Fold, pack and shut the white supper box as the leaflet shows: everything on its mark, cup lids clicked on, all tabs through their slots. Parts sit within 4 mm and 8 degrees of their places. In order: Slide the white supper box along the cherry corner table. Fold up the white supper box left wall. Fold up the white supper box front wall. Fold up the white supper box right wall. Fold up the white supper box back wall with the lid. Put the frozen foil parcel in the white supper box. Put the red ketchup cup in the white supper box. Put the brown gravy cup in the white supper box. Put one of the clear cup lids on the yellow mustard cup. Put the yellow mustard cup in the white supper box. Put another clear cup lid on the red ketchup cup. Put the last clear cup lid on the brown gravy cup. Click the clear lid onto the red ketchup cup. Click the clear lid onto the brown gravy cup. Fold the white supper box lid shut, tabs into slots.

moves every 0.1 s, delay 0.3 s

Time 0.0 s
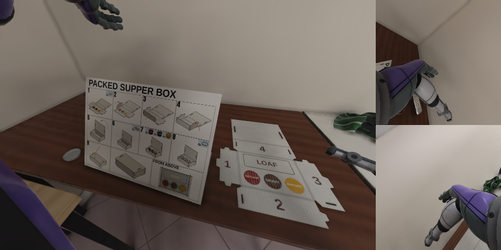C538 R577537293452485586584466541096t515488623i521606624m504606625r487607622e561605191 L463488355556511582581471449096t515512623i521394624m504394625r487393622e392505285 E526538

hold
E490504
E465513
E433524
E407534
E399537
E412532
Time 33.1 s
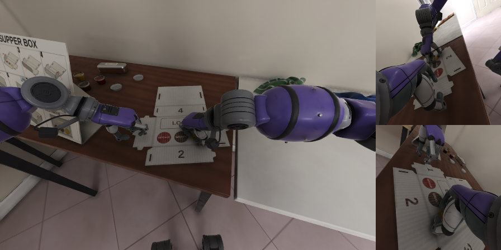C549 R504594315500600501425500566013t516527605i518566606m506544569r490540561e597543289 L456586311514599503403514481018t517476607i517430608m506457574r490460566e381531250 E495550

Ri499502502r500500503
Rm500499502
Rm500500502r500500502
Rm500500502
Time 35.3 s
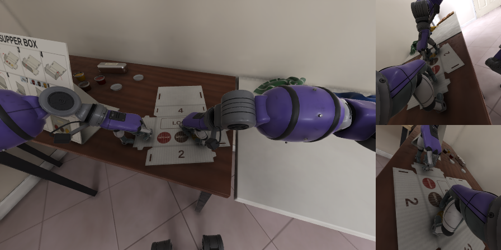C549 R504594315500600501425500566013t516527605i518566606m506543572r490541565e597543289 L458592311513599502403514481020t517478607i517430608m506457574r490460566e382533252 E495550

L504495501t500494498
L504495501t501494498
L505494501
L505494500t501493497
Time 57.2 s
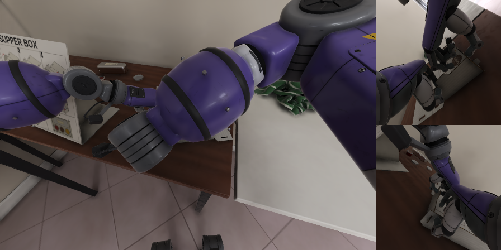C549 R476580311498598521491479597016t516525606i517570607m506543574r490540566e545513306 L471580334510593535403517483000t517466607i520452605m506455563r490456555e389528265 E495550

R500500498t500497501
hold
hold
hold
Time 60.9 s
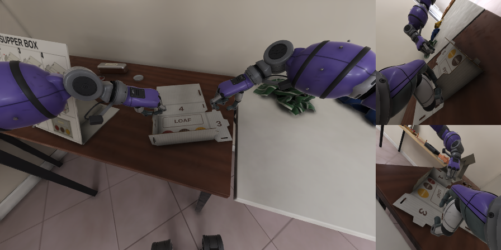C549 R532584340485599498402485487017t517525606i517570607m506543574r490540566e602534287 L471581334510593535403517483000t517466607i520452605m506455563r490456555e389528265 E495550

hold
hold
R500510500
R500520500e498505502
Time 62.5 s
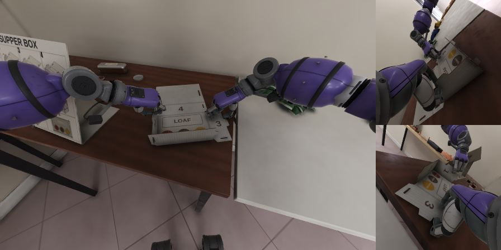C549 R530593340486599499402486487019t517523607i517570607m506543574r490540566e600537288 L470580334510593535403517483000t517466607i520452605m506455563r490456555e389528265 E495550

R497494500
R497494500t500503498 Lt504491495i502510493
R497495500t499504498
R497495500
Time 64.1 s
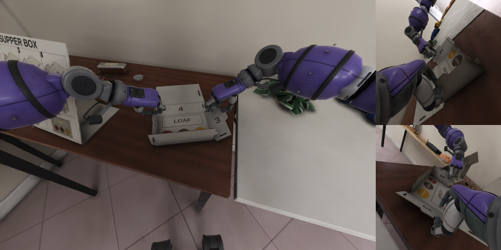C549 R527584339486599499402486487017t516524606i517570607m506543574r490540566e600533288 L470580334510593535403517483000t517466607i520452605m506455563r490456555e389528265 E495550

R493497499t501503500e498495502
R493496500t501503501
R499490500
R507487501499500502500
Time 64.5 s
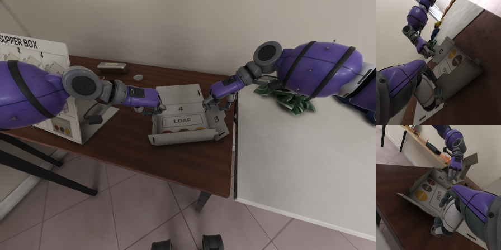C549 R524581339486599499402486487017t516525606i517570607m506543574r490540566e599532289 L470580334510593535403517483000t517466607i520452605m506455563r490456555e389528265 E495550

R517499503499500504500
R524517503499500504500t500499500
R520527503500500504500t500498500
R509528502t500497500
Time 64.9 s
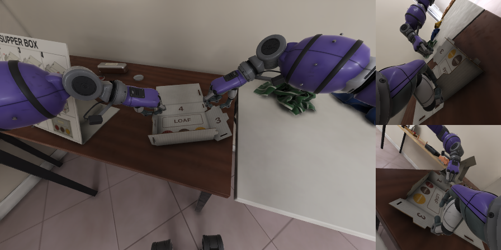C549 R527579339483599498402483487014t517527607i517570607m506543574r490540566e601532288 L471580334510593535403517483000t517466607i520452606m506455563r490456555e389528265 E495550

R498522500500500501500
R490512499e496502504
R489506499
R491502499
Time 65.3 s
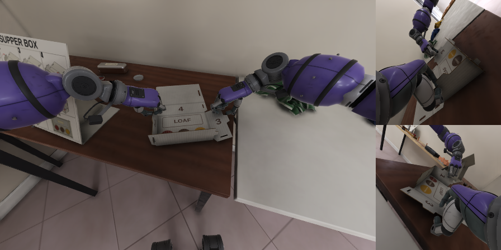C549 R532589340479598497403479487017t517525607i517570607m506543574r490540566e602538286 L471580334510593535403517483000t517466607i520452606m506455563r490456555e389528265 E495550

R495500499
R498500500
hold
hold
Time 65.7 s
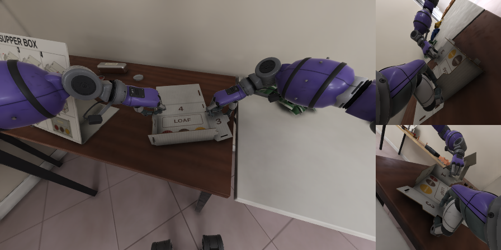C549 R528591339480598498403479487017t517524607i517570607m506543574r490540566e601537287 L471580334510593535403517483000t517466607i520452606m506455563r490456555e389528265 E495550

hold
R496498500
R492494500
R490488499502500500500
R489484499505501501500
R488483498507501501500
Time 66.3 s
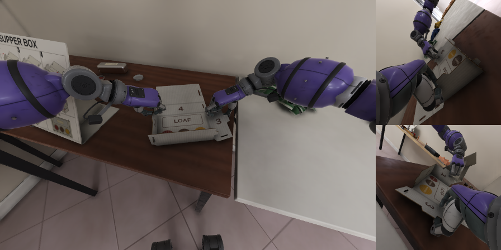C549 R527590339479598498403479487017t517524607i517570607m506543574r490540566e600537288 L471580334510593535403517483000t517466607i520452606m506455563r490456555e389528265 E495550

R486485498506501501500
R485489499504501501500
R486492499t499501499
R488495499
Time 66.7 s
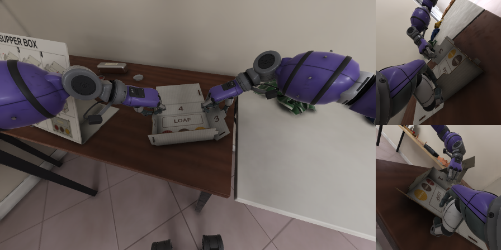C549 R521583339479598505403479487018t517524607i517570607m506543574r490540566e601534287 L471580334510593535403517483000t517466607i520452606m506455563r490456555e389528265 E495550

R490498499e495495505
R493500499
R495500499
R496500500
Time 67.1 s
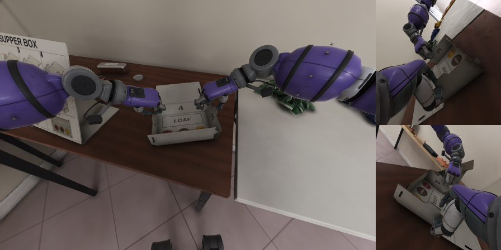C549 R516580338478597508403479487018t517524606i517570607m506543574r490540566e600533289 L471580334510593535403517483000t517466607i520452605m506455563r490456555e389528265 E495550

R497500500
hold
hold
R500500500t500502499
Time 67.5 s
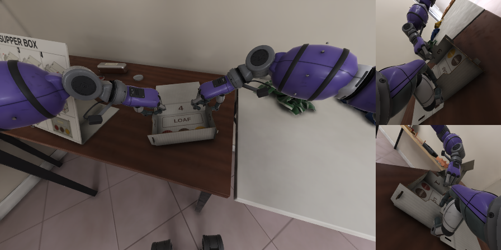C549 R514580338478597508403479487018t517524607i517570607m506543574r490540566e599533289 L471580334510593535403517483000t517466607i520452606m506455563r490456555e389528265 E495550

R503499501
R506499501
R508499501
R506500501t500499500
hold
Rt500499501
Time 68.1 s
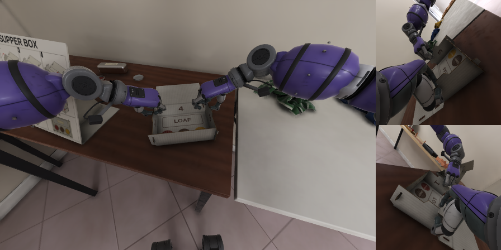C549 R516580338478597508403479487016t517525606i517570607m506543574r490540566e600533288 L471580334510593535403517483000t517466607i520452606m506455563r490456555e389528265 E495550

hold
hold
R500488500
R502477502
R515481510498504500500
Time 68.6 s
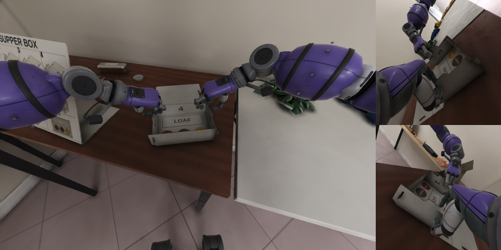C549 R517580338478597508403479487017t517524607i517570607m506543574r490540566e600533288 L471580334510593535403517483000t517466607i520452606m506455563r490456555e389528265 E495550

R528492520497508501500
R537503527496510501500e505501495
R541511529496511501500e503503497
R541514529496511502500e501504499
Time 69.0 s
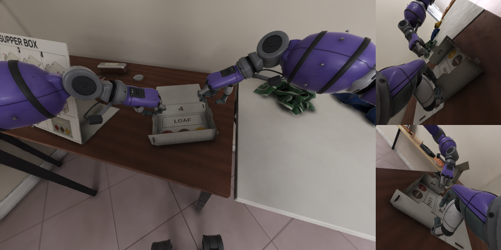C549 R523573343478597507403478493017t517524607i517570607m506543574r490540566e602531287 L471580334510593535403517483000t517466607i520452606m506455563r490456555e389528265 E495550

R540515528496511501500
R533512524497509500500
R524509517498507500500
R512505508
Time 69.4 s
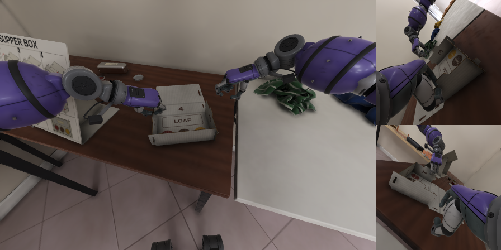C549 R540578355476597504404476510017t517524607i517570607m506543574r490540566e602532286 L471580334510593535403517483000t517466607i520452606m506455563r490456555e389528265 E495550

hold
Lt504491494i502509495
hold
R500500501
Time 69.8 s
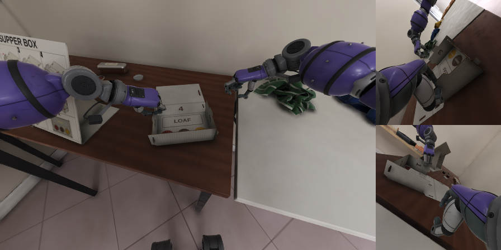C549 R547580360476597504404476517017t517524607i517570607m506543574r490540566e601534287 L471580334510593535403517483000t517466607i520452606m506455563r490456555e389528265 E495550

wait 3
Rt513507503i499508505m500500506r500500501
Rt536524500i500531510m498511531r499500518
Rt547543489i504557500m497554550r497523546
Rt536556475i508556489m498597528r494574547
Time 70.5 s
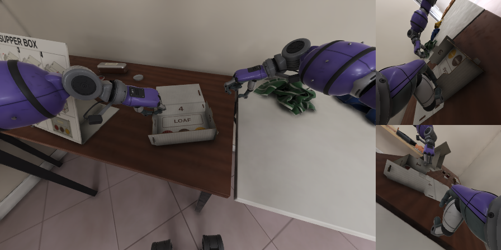C549 R547580360477597504404476517017t517524607i517570608m506543575r490540566e601534287 L471580334510593535403517483000t518465606i520452606m506455563r490456555e389528265 E495550

Rt507557467i509540480m500596493r493600512
Rt490540473i506515490r495578484
Rt487520486i503507493
Rt492505499i502503497m500505495r500510491
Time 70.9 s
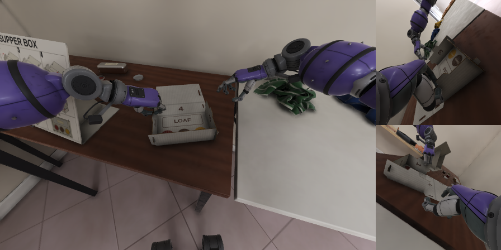C549 R547580360477597504404476517035t570574593i522631608m503618625r486587621e601534287 L471580334510593535403517483000t518465606i520452606m506455563r490456555e389528265 E495550

R500502500t496501502 L500504500500500499500
R500512500t497501501r500502498 L499504499500500497500
R499523501 L497503499500500495500
R499532501 L496503499500500492500
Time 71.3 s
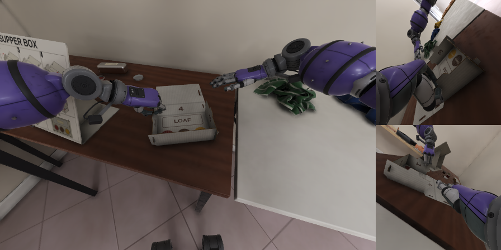C549 R547580360476597504404476517030t558603574i527643598m504653602r482644598e601534287 L471580334511593535403517483000t518465606i520452606m506455563r490456555e389528264 E495550

R499536500500501500500 L495503499501500491500
R499533500t501499500e495513502 L494503499501500492500
R499525500e496508501 L495503499501500493500
R500513500t500500501 L497503500
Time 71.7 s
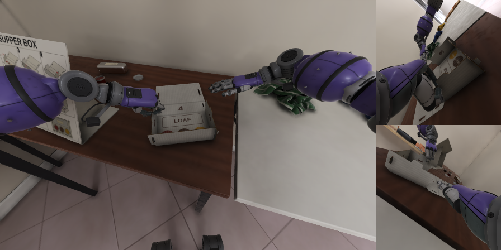C549 R546591360476597504404476517029t556604574i527643597m504653602r482645597e599540288 L470580333519591536405526483000t518465606i520452606m506455563r490456555e387532261 E495550

hold
R500500500
hold
hold
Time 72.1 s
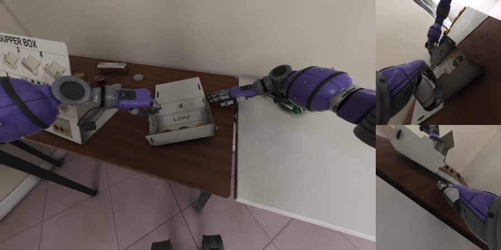C549 R546599360476597504405476518030t556603575i527643597m504653602r482645597e598542288 L469580333526589537407534484000t518465606i520452606m506455563r490456555e386535259 E495550

R494501498 Lt502491494i502509493
R487502496500501501500
R483502496
R482500497
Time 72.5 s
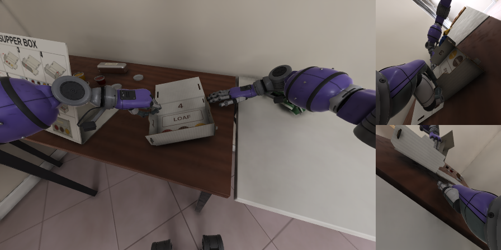C549 R545599360476597504405476518030t556604575i527643597m504653602r482645597e598542288 L469580333526589537407534484000t518465606i520452606m506455563r490456555e386535259 E495550

R484500498
R487500499
R493500500
R497500500
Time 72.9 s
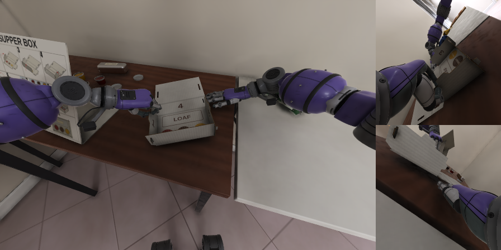C549 R538600358476597504405475518030t556604575i527643597m504653602r482645597e598543288 L469580333526589537407534484000t518465606i520452606m506455563r490456555e386535259 E495550

hold
hold
Ri499501499 Lt501494496i501508495
Lt500498499i500503499
Lt500501500i500499500
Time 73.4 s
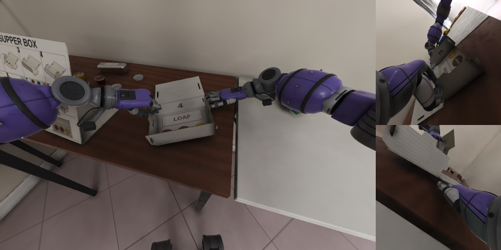C549 R536600358476597504405475518030t556604575i526644597m504653602r482645597e598543288 L469580333526589537407534484000t518465606i520452606m506455563r490456555e386535259 E495550

Lt500502500
Lt500503500i500498500
Ri501500500 L500501500t500503500i499497501
L500500500500500499500t500505501i499493501m500501502r500501502
Lt499510500i498485501m500500502r500501505
Lt499508500i498485501m500500505r500501505
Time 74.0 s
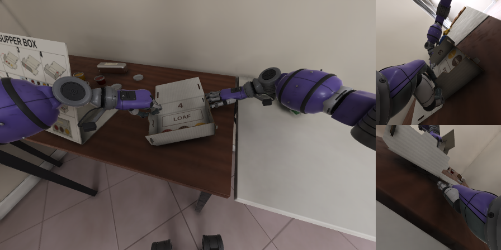C549 R536600358476597504405475518030t556604575i526644597m504653602r482645597e598543288 L469580333526589537407534484001t518468606i520449606m506455563r490456555e386535259 E495550

Lt500504500m500500506r500501505
Lt500499500m500500506r500501505
Lt501497500m500500505r500501504
L500498500t500497500m500501504r500501503
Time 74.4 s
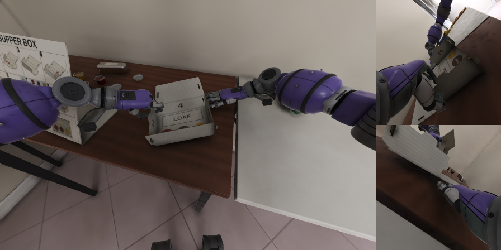C549 R536600358476597504405475518030t556604575i527644597m504653602r482645597e598543288 L469580333527589537408534484018t517477606i517433608m506455568r490458561e386535258 E495550

L500487500m500501503r500501502
L502476500499500501500
L512477499494498504500
L522484498488496507500e513473522
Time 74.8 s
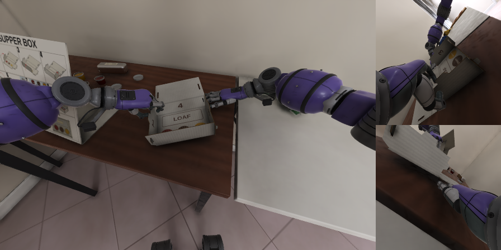C549 R536600358476597504405475518030t556604575i527644597m504653602r482645597e598543288 L469578333527589537408535484015t517474606i517432608m506456573r490459565e386534258 E495550

L527492498486495509500e520471529
L529495498485494510500
L529498497484493510500
L532500498485494509500
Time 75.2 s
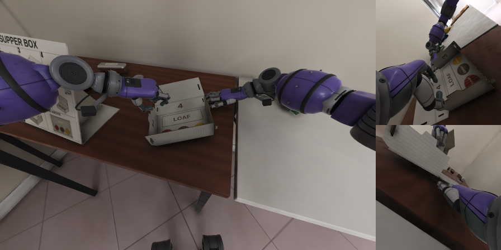C549 R536600358476597504405475518030t556604575i527644597m504653602r482645597e597543288 L476571332517595525406523475014t517473606i517432608m506456574r490460566e391524267 E495550

L536512500488496507500
L539524502491497505500
R500500500 L531536502495498503500e531507522
L519542501
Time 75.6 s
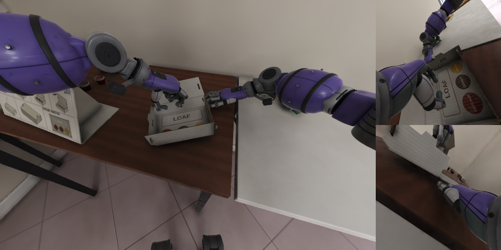C549 R536600358476597504405475518030t556604575i527644597m504653602r482645597e598543288 L490572331503600504407504464014t517473606i517432608m506456574r490460566e405517280 E495550

L509537500
L502527500
L500518500
L499516499
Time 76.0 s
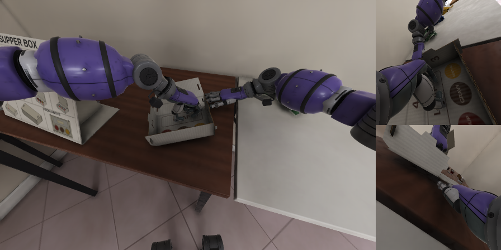C549 R536600358476597504405475518030t556604575i527643597m504653602r482645597e597543288 L499589331500600499407499462014t517473606i517432608m506456574r490460566e415523288 E495550

Ri500502498 L499512499
Lt500500501
Ri501504495 Li499498502
Ri502505493
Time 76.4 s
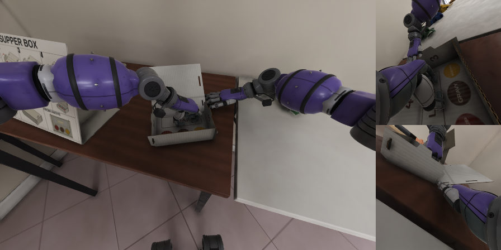C549 R536601358476597504405476519028t556604575i526641600m504653602r482645597e597543288 L500594332500600500407500462014t517474606i517433606m506456574r490460566e415526288 E495550

hold
Ri503505494 Li499498502
Ri503504495 Li499498503
Ri503504495 Lt500500502
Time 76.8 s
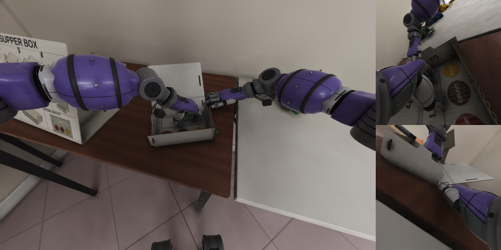C549 R536601358476597504405476519029t556604575i525641599m504653602r482645597e597543289 L499594332500600500407500462014t517473606i517433607m506456574r490460566e415526288 E495550

Ri503504495 Li499497503
L499507499
Lt501500501
Ri502504495 Li499496503
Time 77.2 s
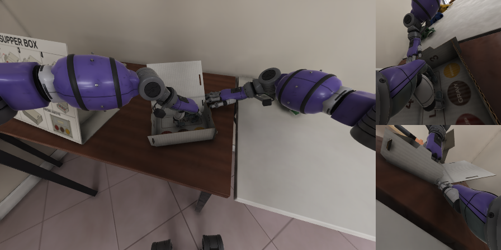C549 R536600358476597504405476519029t556604575i526642598m504653602r482645597e597543289 L500593332500600500407500462014t517474606i517434607m506456574r490460566e415526288 E495550

hold
R496496501501497500500i502504495 Lt501501501
R491491503501493500500 Li499495503
R491486503500491500500
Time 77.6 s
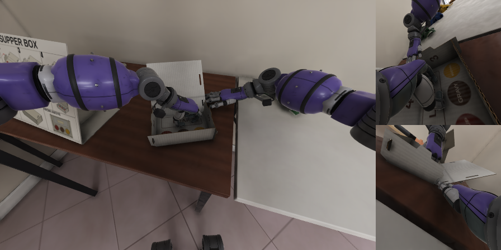C549 R536600358476597504405476519030t556604575i527643597m504653602r482645597e597543289 L500593332500600500407500462014t517473606i517434607m506456574r490460566e415526288 E495550

R496484501500491500500
R501483500500490500500
R504485500500489500500i502501499
R505489500500488500500i502500500 Li499494503
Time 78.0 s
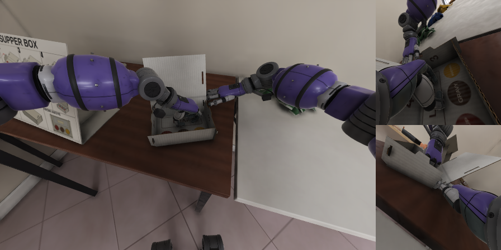C549 R534595359475597502403475508031t556604575i527646594m504653602r482645597e594542292 L500593332501600500407501462014t517473606i517433607m506456574r490460566e415526288 E495550

R505492501500487500500i502499501e484492511
R505495500500489500500i502498501e486494510
R506497498500493500500i501499501 Li498494504
R505499495
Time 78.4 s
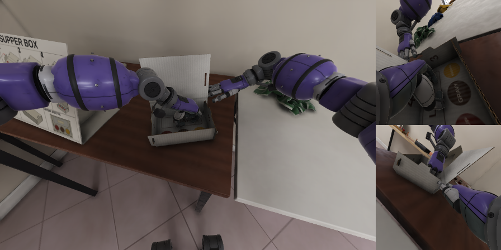C549 R535590358475597498404475491031t556604575i528646594m504653602r482645597e588539296 L500593332501600500407501462014t517473606i518433607m506456574r490460566e415526288 E495550

R503499493500499500500 Lt500502502i498494504
R502500493i502499501
R502501493500499500500 Li498493504
R501501494i505499501
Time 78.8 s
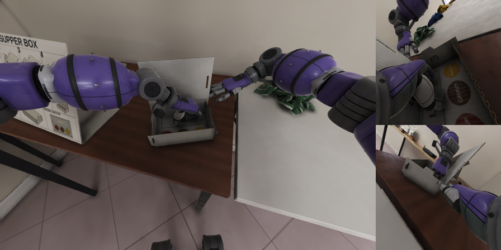C549 R537588357476597496404475485030t556604575i525645595m504653602r482645597e588538296 L500593332501600500407501462014t517473606i517433607m506456574r490460566e415526288 E495550

R501501496
hold
R500502498i507500500 Lt501502502
R500502502i508500500 Li498493504
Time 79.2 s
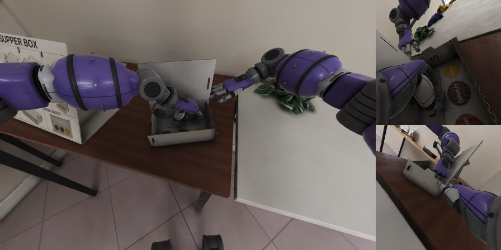C549 R538588355476597496404476486030t556604575i523644596m504653602r482645597e591538294 L500593332501600500407501462014t517473606i517433607m506456574r490460566e415526288 E495550

R499501507
R498501511i508499501
R498500512 Lt500503501
R499500509i499500501
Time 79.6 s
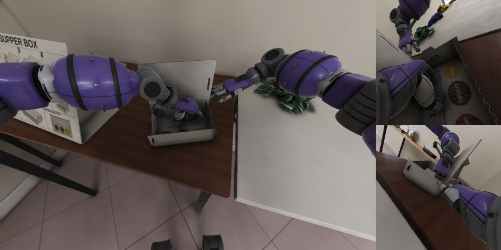C549 R538588356476597496404475486030t556604575i527644596m504653602r482645597e589538296 L500593332501600500407501462014t518473607i517432608m506456574r490460566e415526288 E495550

Ri496500500
Ri495500500
hold
R500501501
